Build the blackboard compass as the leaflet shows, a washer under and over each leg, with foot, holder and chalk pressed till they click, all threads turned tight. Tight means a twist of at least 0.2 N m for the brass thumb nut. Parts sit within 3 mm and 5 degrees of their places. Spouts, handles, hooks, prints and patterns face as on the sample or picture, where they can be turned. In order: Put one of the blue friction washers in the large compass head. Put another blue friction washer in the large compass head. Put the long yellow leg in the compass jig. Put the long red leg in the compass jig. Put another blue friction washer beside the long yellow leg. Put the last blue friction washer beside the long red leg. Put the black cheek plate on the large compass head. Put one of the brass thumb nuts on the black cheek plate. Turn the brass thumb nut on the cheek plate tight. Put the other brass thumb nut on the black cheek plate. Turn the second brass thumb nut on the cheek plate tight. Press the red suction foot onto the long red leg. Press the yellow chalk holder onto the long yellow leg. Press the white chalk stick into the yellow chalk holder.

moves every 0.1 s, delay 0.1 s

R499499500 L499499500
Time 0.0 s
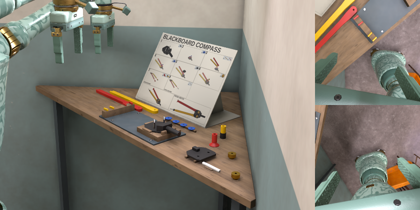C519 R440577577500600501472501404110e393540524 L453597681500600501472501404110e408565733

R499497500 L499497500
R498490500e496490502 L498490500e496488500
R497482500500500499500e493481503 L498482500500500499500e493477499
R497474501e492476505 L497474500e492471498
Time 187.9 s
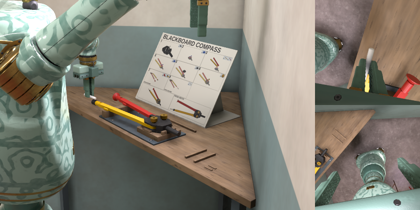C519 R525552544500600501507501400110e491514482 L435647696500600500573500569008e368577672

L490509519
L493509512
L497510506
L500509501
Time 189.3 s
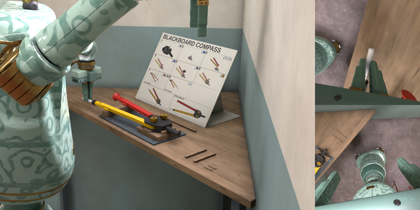C519 R525552544500600501507501400110e491515482 L434652700500600500573500569008e369579673

L501500498
hold
hold
L502499498
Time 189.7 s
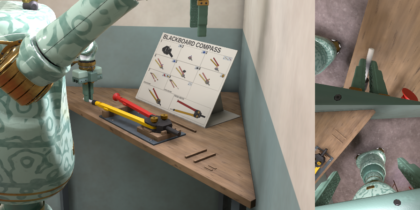C519 R525552544500600501507501400110e491515482 L435652700500600500573500569008e370578673

L503499496
L504500496
L505500495e503503501
L506500493
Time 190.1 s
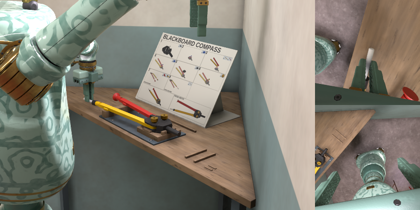C519 R525552545500600501507501400110e491515482 L436652699500600500573500569008e370578673

L505500494
L505500494
L506500493
hold
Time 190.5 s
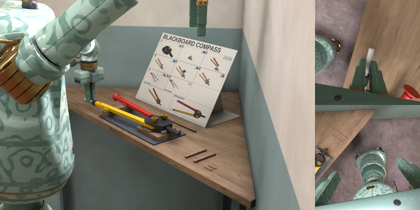C519 R525552545500600501507501400110e491514482 L436652697499600501572500569008e371578673

hold
hold
L506499493
L508499492
L508499492
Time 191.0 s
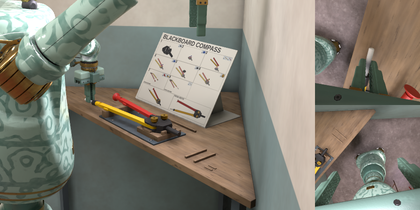C519 R525552545500600501507501400110e491514482 L437652697499600501572500569008e371578674

L507500493
hold
L507499493
hold
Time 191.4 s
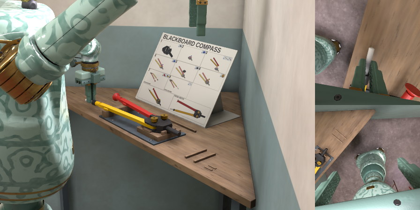C519 R525552545500600501507501400110e491514482 L437652696498600501572500569008e372578674

hold
L505499496
L502498498
L500498500
L499498502
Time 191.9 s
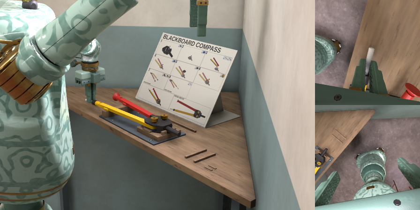C519 R525552544500600501507501400110e491514482 L437652697499600501573500569008e372578674

hold
L499499501
hold
L499499500
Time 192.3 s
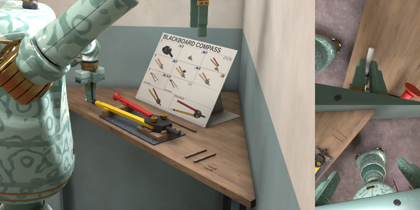C519 R525552544500600501507501400110e491514482 L437652697500600500573500569008e371578674

L499499500500500500511
hold
hold
L499500500
hold
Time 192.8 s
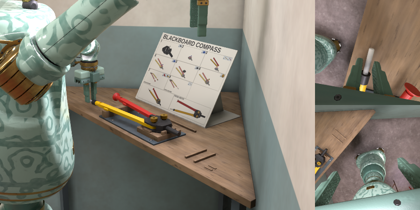C519 R525552544500600501507501400110e491514482 L437652697500600500573500569019e371578674

hold
L500492500e497502498
L500483500e497500498
L498474498e494496497
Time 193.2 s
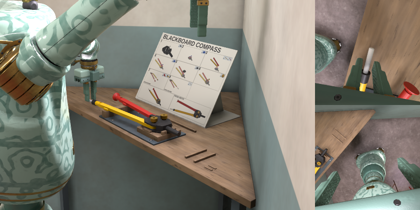C519 R525552544500600501507501400110e491514482 L437649697500600500573500569019e370578673

L495467496e491491496
L489457492e485490492
Re499499499 L485448488e482487489
L482447486e482484488
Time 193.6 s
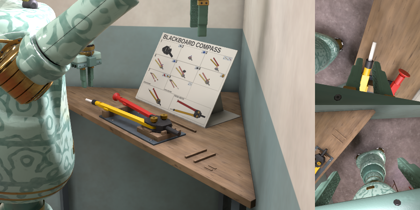C519 R525552544500600501507501400110e491514482 L434633695500600500573500569019e366575671

L483450486e484481489
L488462490e488478492
L492477494e493478495
L496489497
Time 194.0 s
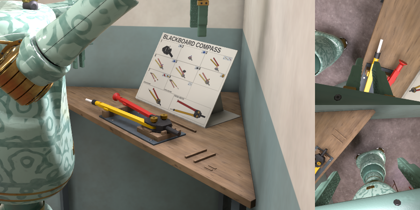C519 R525552544500600501507501400110e491514482 L428615690500600501573500568019e359568666

hold
hold
hold
hold
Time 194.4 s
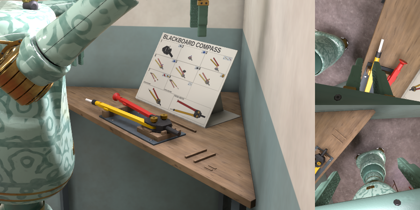C519 R525552544500600501507501400110e491514482 L427613689500600500573500568019e358564666

hold
hold
hold
hold
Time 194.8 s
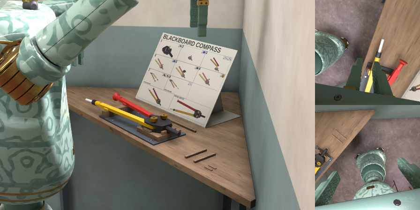C519 R525552544500600501507501400110e491514482 L427613689499600500573500568019e358564666

hold
hold
hold
hold
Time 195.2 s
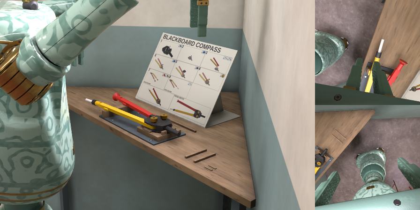C519 R525552544500600501507501400110e491514482 L427613689499600500573500568019e358564666

done
